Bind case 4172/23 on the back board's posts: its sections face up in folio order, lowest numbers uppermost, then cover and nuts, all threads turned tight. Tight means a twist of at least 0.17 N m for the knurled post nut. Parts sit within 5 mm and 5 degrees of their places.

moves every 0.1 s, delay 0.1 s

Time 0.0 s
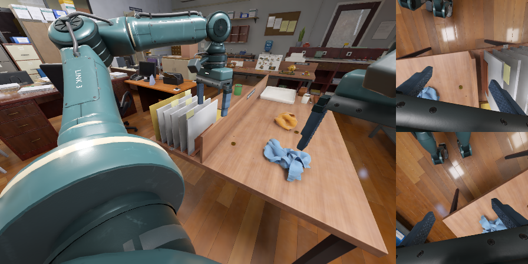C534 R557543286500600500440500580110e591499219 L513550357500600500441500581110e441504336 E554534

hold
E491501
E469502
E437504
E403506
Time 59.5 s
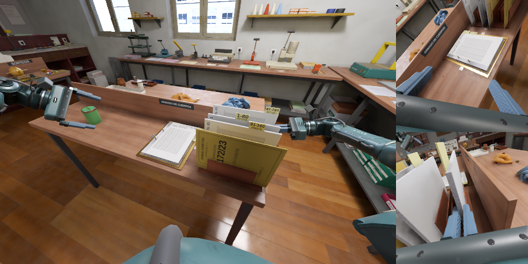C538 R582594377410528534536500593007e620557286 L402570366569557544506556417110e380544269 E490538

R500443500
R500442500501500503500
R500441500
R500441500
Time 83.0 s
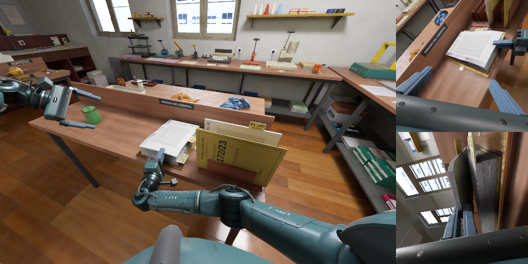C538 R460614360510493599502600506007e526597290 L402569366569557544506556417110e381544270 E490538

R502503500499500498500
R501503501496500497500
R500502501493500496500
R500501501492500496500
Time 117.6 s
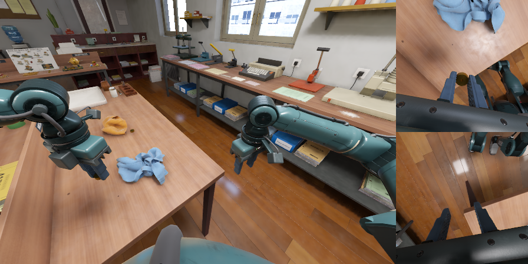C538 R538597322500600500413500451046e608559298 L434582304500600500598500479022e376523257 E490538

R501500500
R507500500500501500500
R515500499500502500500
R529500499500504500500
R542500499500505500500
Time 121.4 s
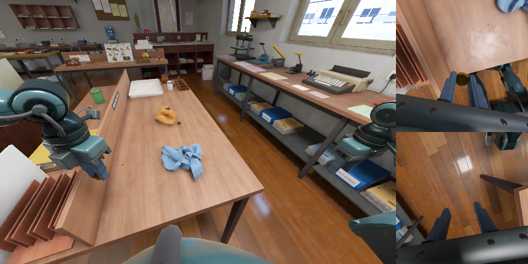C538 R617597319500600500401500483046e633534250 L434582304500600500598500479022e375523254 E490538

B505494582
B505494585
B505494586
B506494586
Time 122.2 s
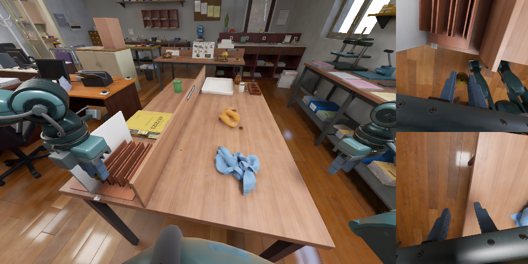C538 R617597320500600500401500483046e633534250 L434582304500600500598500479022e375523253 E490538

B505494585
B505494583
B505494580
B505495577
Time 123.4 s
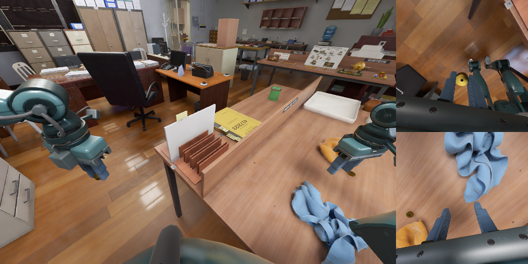C538 R617597320500600500401500483046e633534248 L434582304500600500598500479022e376523256 E490538

B501498529
B501498522
B501499515
B501500508
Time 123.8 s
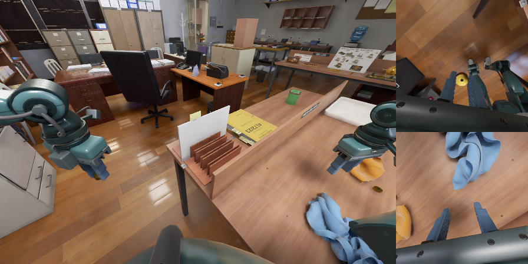C538 R617597320500600500401500483046e633534247 L434582304500600500598500479022e376523257 E490538

hold
hold
hold
hold
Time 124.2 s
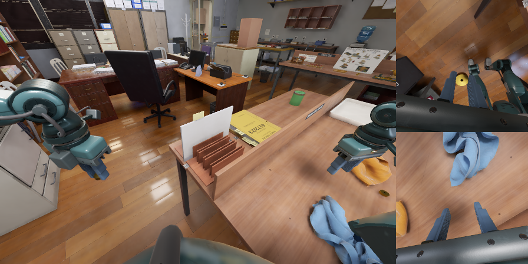C538 R617597320500600500401500483046e633534246 L434582304500600500598500479022e376523257 E490538

hold
E497500
E481500
E452500
E424500
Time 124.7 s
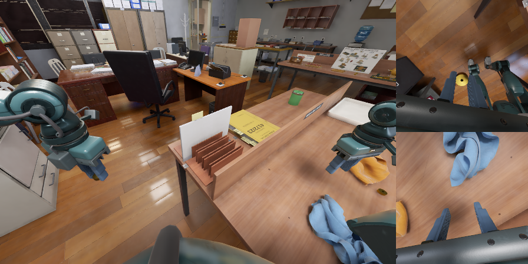C538 R613597324500600500402500480046e632534251 L432582301500600500599500483022e375523253 E488538

E410500
E419500
E447500
hold
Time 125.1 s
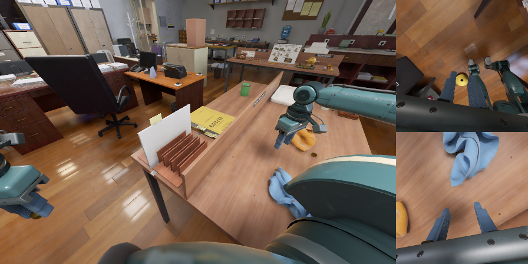C538 R575597356500600500415500448046e617534294 L411582274500600500599500517022e374523209 E468538

hold
hold
hold
hold
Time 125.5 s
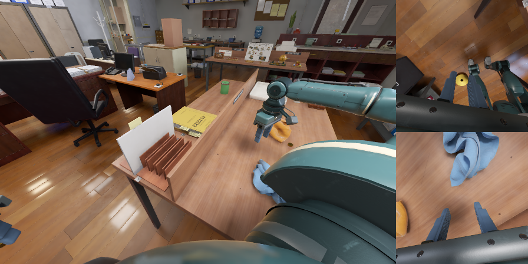C538 R567597360500600500418500443046e613534300 L409582269500600500597500523022e376523202 E465538

hold
R507503502500502500500
R516506506499504500500
R529511511498507501500
R541515515498509501500
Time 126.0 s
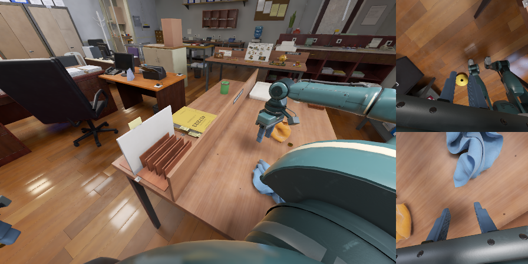C538 R574600363499600499415499448046e614534300 L409582269500600500597500523022e376523202 E465538

R548517517498511501500
R550518518498512501500
R552519518498513501500
R552519517499513501500
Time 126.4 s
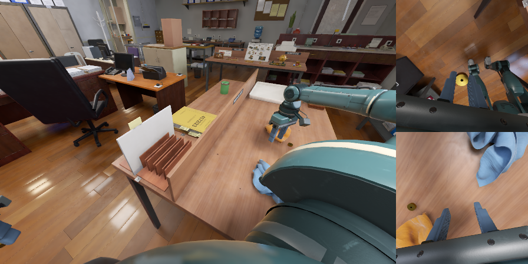C538 R595607370497600495407496463046e613534301 L409582269500600500597500523022e376523202 E465538

R552519515500513500500
R550520514501514499500
R546525518502515498500
R539528522503516497500
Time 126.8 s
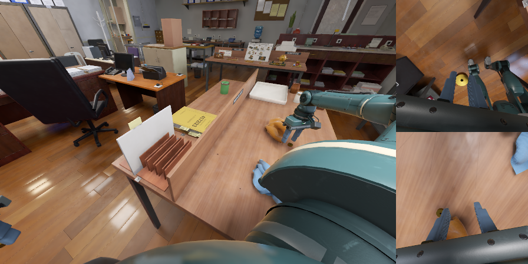C538 R616616377496600497402496483046e610539307 L409582269500600500597500523022e376523202 E465538

R528526520503513497500
R518519515503510497500
R509510508
hold
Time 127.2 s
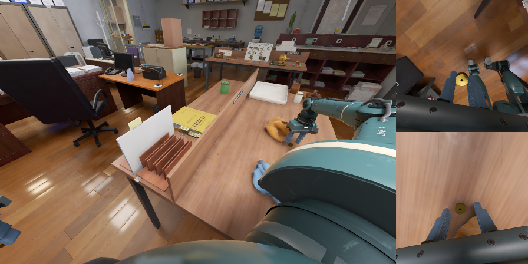C538 R624625383499600500400499498046e605546314 L409582269500600500597500523022e376523202 E465538

hold
hold
R500504503500500499490
R501508505
R501511504
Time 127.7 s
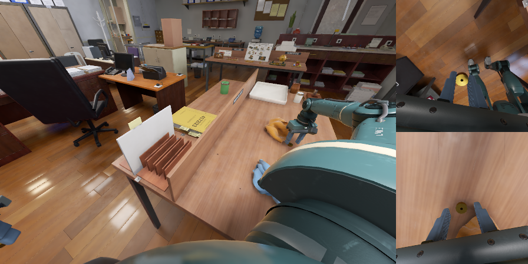C538 R624626384500600500400500497038e604547315 L409582269500600500597500523022e376523202 E465538

R501510502
R500508501
R499506500
hold
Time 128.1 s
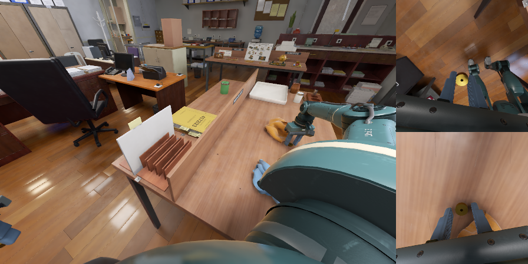C538 R625630384500600500400500498036e603550317 L409582269500600500597500523022e376523202 E465538

hold
hold
R500500500500500500464
hold
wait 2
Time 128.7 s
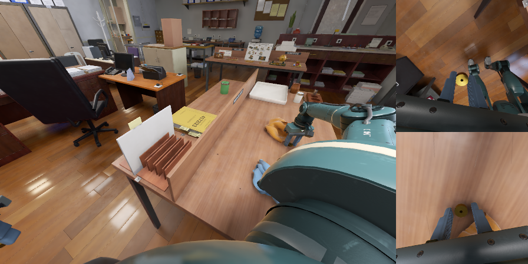C538 R625630384500600500400500497036e603550316 L409582269500600500597500523022e376523202 E465538

hold
hold
hold
hold
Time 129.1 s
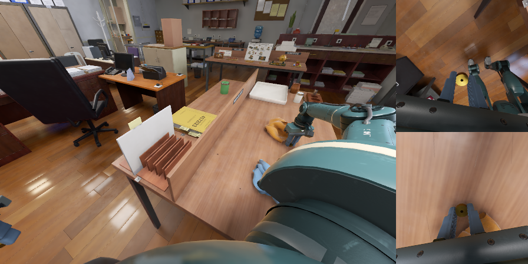C538 R625630384500600500400500497021e603550316 L409582269500600500597500523022e376523202 E465538

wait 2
R500493500
R499485500
R494476499499498500500
R485473497498495501500
R471477494497490502500
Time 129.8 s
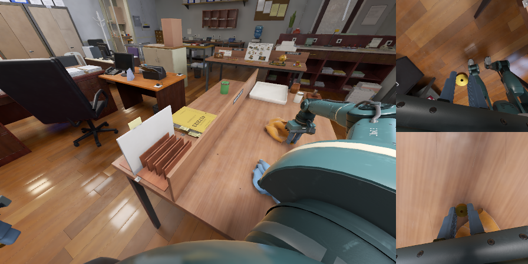C538 R623623384501600499400501495021e605545314 L409582269500600500597500523022e376523202 E465538

R458485491496485502500
R449490490496482503500
R448491490496482503500
R447490489495481503500
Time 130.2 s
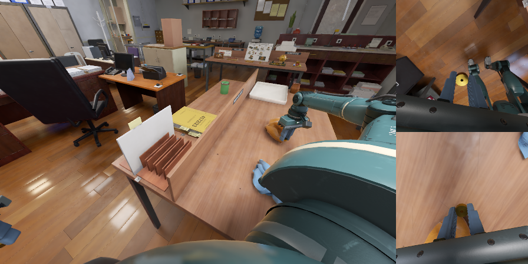C538 R605617381498600495403497474021e608542310 L409582269500600500597500523022e376523202 E465538

R447491489495481503500
R447491490496481503500
R448491490496482503500
R449490488496482502500
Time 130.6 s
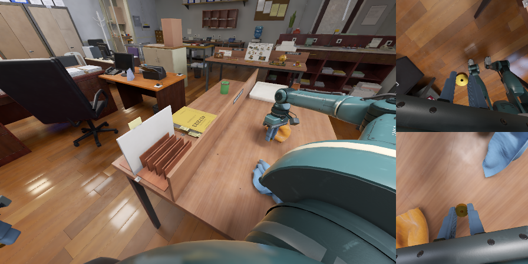C538 R583613376497599488414491449021e606543312 L409582269500600500597500523022e376523202 E465538

R450490487496481502500
R452489486497481502500
R453488484498481502500
R454487482499481502500
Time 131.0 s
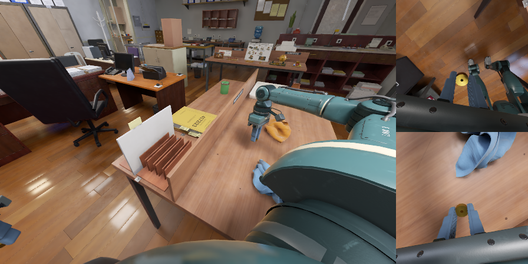C538 R562608370499599483432487428021e603546317 L409582269500600500597500523022e376523202 E465538

R457487481500482502500
R457487480501481502500e491502511
R458486478501481502500e489501511
R460485477501482502500
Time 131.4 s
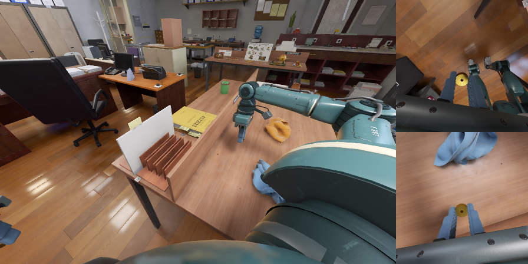C538 R544602362501599484454486412021e599547321 L409582269500600500597500523022e376523202 E465538

R461485476502482502500
R461484475503481502500
R462483474503481502500
R462484474503481502500
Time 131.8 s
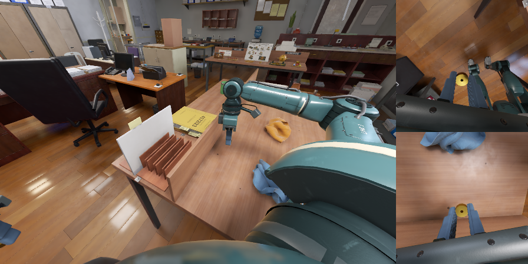C538 R527595352503599488480489403021e593549326 L409582269500600500597500523022e376523202 E465538

R462484475503482502500
R462484474503481502500e472500518
R463484474503481502500e471500517
R463484475503482502500e468501517
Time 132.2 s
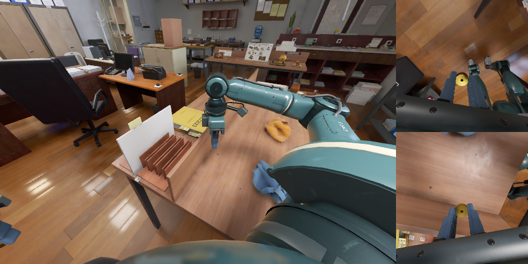C538 R512589341503600494507494400021e581550333 L409582269500600500597500523022e376523202 E465538

R464486476503483502500e467497516
R470488480502486502500e470491513
R476489484502489501500e478487509
R484493490501492501500e485488506
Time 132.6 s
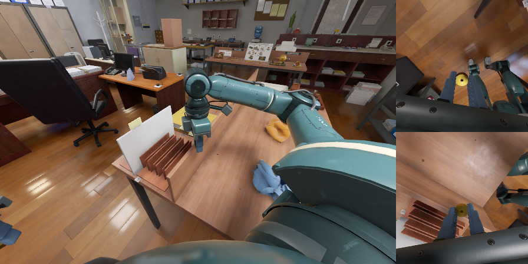C538 R498582331501600499530498405021e569547339 L409582269500600500597500523022e376522202 E465538

R490496494501495501500e493491503
R496499497e497496501
R499498499500499500500e498496500
hold
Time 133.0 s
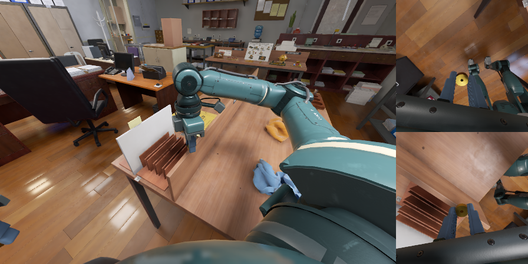C538 R494581329500600500536500407021e566544340 L409582269500600500597500523022e376523202 E465538

hold
R500500500
hold
B500502503
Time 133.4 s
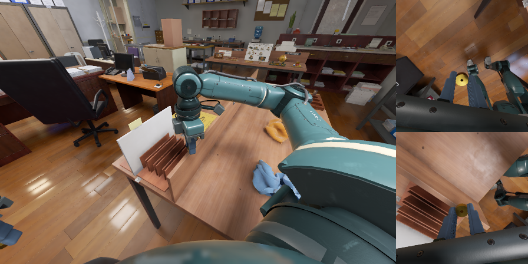C538 R494582329501600500536500407021e566545340 L409583269500600500597500523022e376523202 E465538

B500506514
B500513529
B501520544
B501525556
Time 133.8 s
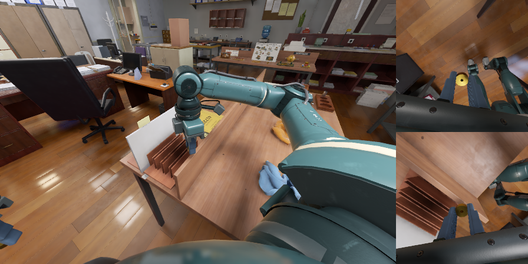C538 R494582329500600500536500407021e566545340 L409583269500600500597500523022e375523202 E465538

B500529566
B499532572
B499534575
B500533574
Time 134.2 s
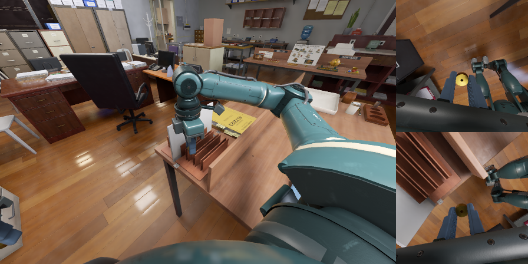C538 R494582329501600500536499407021e566545340 L409583269500600500597500523022e376523202 E465538

B500531569
B500528562
B500523551
B500517539
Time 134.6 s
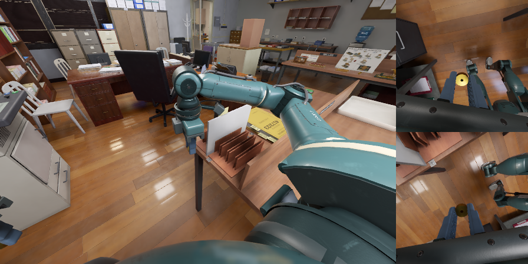C538 R494582329501600500536500407021e567545340 L409583269500600500597500523022e376523202 E465538

R501500501 B500510524
hold
B502501499
B505502495
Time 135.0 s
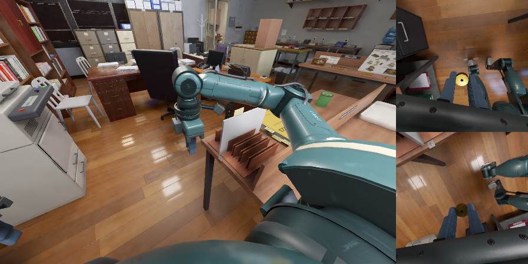C538 R494582329501600500536500407021e566545340 L409583269500600500597500523022e375523202 E465538

B509504493
B512506490
B515507488
B517509486
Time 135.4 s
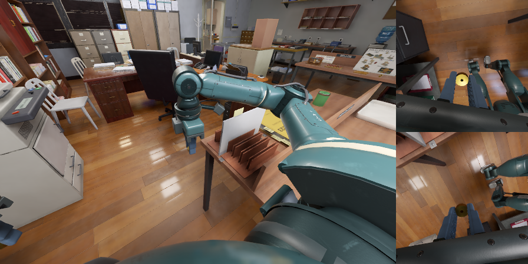C538 R494582329501600500536500407021e566545340 L409583269500600500597500523022e376523202 E465538

B521510483
B524512480
B527513478
B530515476
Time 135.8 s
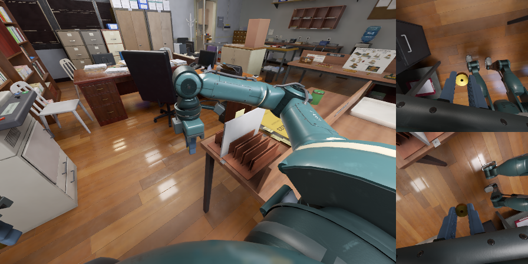C538 R494582329500600500536500407021e566545340 L409583269500600500597500523022e375523202 E465538

B533515474
B536517471
B539518468
B542519466
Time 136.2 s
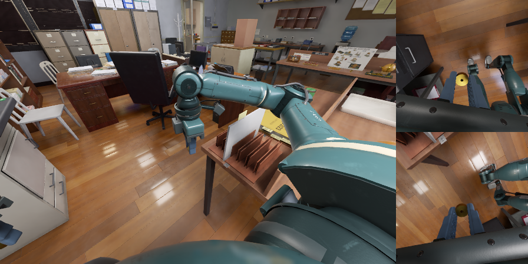C538 R494582329500600500536500407021e566545340 L409583269500600500597500523022e375523202 E465538

B544520465
B547522463
B550523460
B552523458
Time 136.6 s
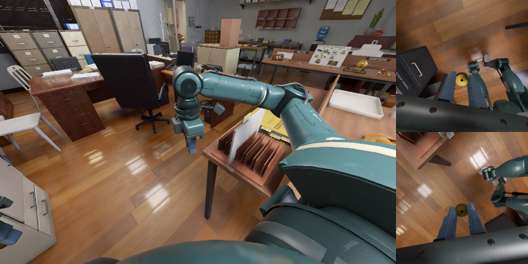C538 R494582329500600500536500407021e566545340 L409583269500600500597500523022e376523202 E465538

B554524457
B555525456
B558526453
B560527451
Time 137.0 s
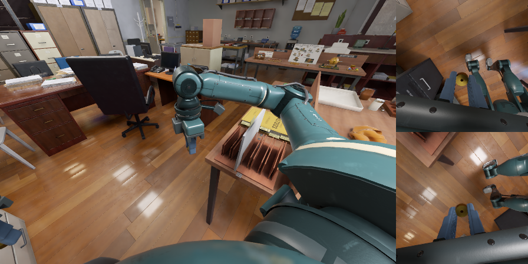C538 R494582329500600500536500407021e566545340 L409583269500600500597500523022e375523202 E465538

B562527450
B564528449
B566529448
B567530447
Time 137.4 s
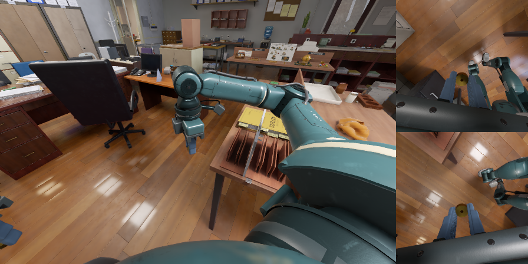C538 R494582329500600500536500407021e566545340 L409583269500600500597500523022e376523202 E465538

B568530446
B569530445
B569530445
B571531443
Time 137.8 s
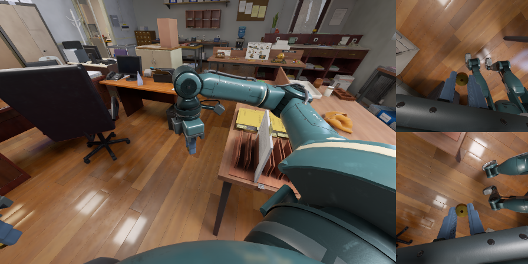C538 R494582329501600500536500407021e566545340 L409583269500600500597500523022e376523202 E465538

B572531443
B572531442
B572531442
B573532442
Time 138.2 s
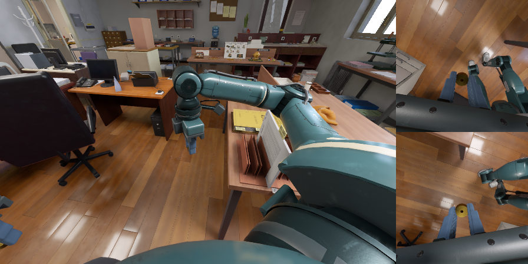C538 R494582329501600500536500407021e566545340 L409583269500600500597500523022e376523202 E465538

B572532443
B573532442
B573532441
B573531442
